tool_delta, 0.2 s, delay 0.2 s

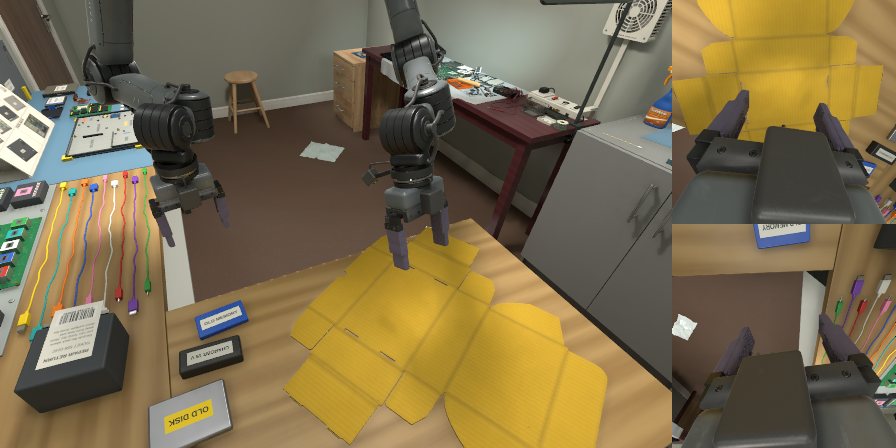R -269 447 525, 0 100 0, -85 0 -53, 94. L 151 436 455, 19 93 -32, -79 -4 -61, 94. Base. Camera 1437, 0 64 77, 100 0 0

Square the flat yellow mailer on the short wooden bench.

R500500500 L489465515494495488500 B500500500
